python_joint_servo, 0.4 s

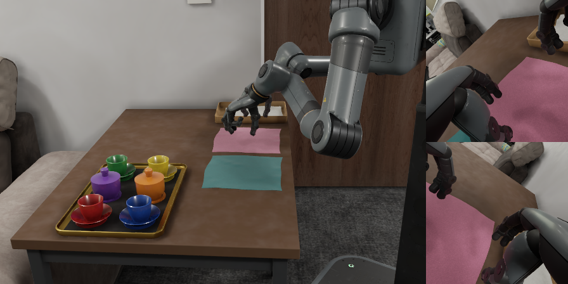R joints 18 32 -55 117 9 -67 47, 476 -1 59, 0 8 -100, 92 39 3, 49, tips 17 14 123, 27 79 125, 6 80 125, -13 40 67. L joints -10 33 -39 129 -12 -74 61, 429 150 56, 4 -8 -100, -98 -18 -3, 50, tips 17 -14 123, 27 -80 124, 6 -80 125, -13 -40 67. Torso joints 659. Base. Camera -338 1290 584, 57 -73 -38, -80 -60 -4
right.servo_j([0.312, 0.558, -0.958, 2.034, 0.152, -1.161, 0.826])
right.gripper.move(0.049)
right.move_thumb(0.017, 0.014, 0.123)
right.move_index(0.027, 0.079, 0.125)
right.move_middle(0.006, 0.080, 0.125)
right.move_ring(-0.013, 0.040, 0.067)
left.servo_j([-0.178, 0.571, -0.680, 2.251, -0.211, -1.298, 1.057])
left.gripper.move(0.050)
left.move_thumb(0.017, -0.014, 0.123)
left.move_index(0.027, -0.080, 0.124)
left.move_middle(0.006, -0.080, 0.125)
left.move_ring(-0.013, -0.040, 0.067)
torso.move(0.659)
base.move(0.000, 0.000, 0.000)

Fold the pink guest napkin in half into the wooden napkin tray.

right.servo_j([0.395, 0.564, -1.005, 1.953, 0.304, -1.039, 0.643])
right.move_index(0.026, 0.079, 0.125)
right.move_middle(0.006, 0.079, 0.125)
left.servo_j([-0.258, 0.507, -0.718, 2.217, -0.390, -1.353, 1.207])
left.move_thumb(0.017, -0.013, 0.123)
left.move_index(0.027, -0.079, 0.124)
left.move_middle(0.006, -0.079, 0.124)
left.move_ring(-0.013, -0.041, 0.067)
